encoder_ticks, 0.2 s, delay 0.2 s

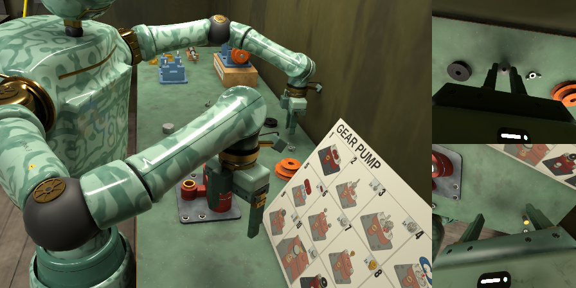R joints 97 44 -73 99 -138 132 129, 515 -227 152, 0 0 -100, 84 -55 0, 90. L joints 112 44 -122 65 134 -87 60, 598 386 40, -1 0 -100, 30 -95 0, 26. Torso joints 273. Base. Camera 587 -750 607, -18 85 -50, 97 23 4
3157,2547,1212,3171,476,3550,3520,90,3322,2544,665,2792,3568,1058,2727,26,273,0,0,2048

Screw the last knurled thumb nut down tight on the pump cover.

3157,2547,1213,3171,476,3550,3520,90,3428,2575,677,2996,3576,994,2962,0,272,0,0,2048
